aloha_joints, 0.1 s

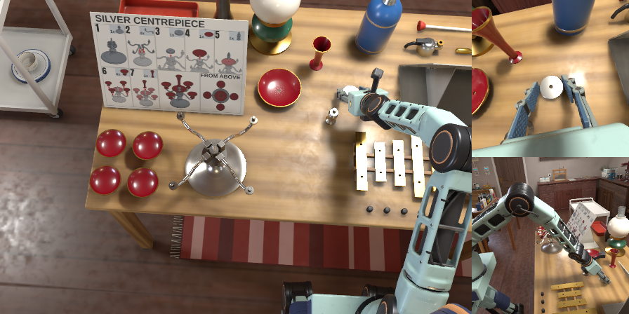R joints 13 54 17 98 25 -8 -43, 712 19 24, 61 9 -79, 16 -99 0, 56. Torso joints 340. Base. Camera -19 340 1381, 35 1 -94, 5 -100 1
[0.233, 0.934, 0.292, 1.702, 0.437, -0.135, -0.746, 0.41, 0.340, 0.000, 0.000, 0.000]

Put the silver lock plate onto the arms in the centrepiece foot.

[0.236, 0.915, 0.289, 1.708, 0.435, -0.114, -0.748, 0.31, 0.340, 0.000, 0.000, 0.000]
